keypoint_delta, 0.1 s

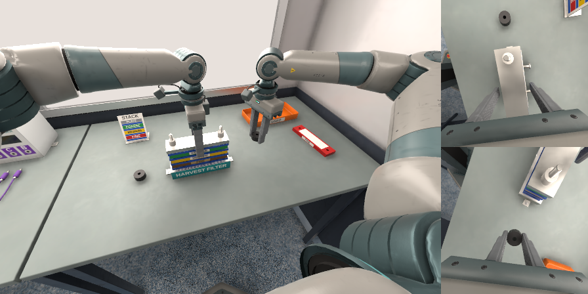R 138 417 500, 0 100 0, -53 1 85, 38. L -79 404 442, 0 100 0, -26 0 97, 84. Base. Head -26 43. Camera 518, 0 69 73, 100 0 0

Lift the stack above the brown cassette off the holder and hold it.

R501558500481500501517500497 L500540500501500500501500500 B500500500
